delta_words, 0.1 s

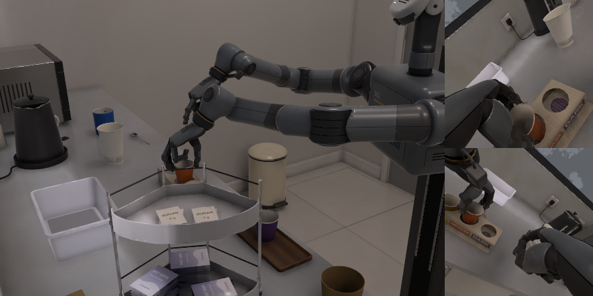R -77 527 1487, -1 100 -1, -94 -2 -34, 0, tips 36 77 94, 30 110 120, 6 40 64, -13 38 59. L -127 592 1272, 0 100 0, 99 0 17, 53, tips 17 -11 124, 27 -82 125, 6 -81 124, -13 -41 65. Base. Camera 688, -1 39 92, 100 2 0

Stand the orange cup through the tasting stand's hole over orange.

R right 0t500500500i500500500m500500500r500500501 L down 23 tipaway 0 close 1t500500500i501500500m500500501r500500499 B500500500
